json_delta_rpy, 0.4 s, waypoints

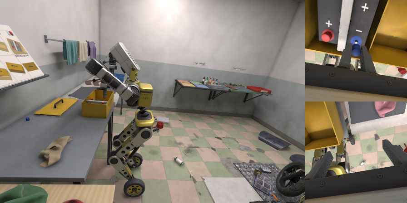R 254 -320 1081, 0 0 -100, 0 -100 0, 110. L 271 -14 972, 0 0 -100, -4 -100 0, 19. Base. Camera 70 1156 1400, -17 -92 -35, -98 13 13

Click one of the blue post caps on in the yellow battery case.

{"left": {"position": {"x": 0.4, "y": 0.2, "z": -3.5}, "grip": 0.00}}
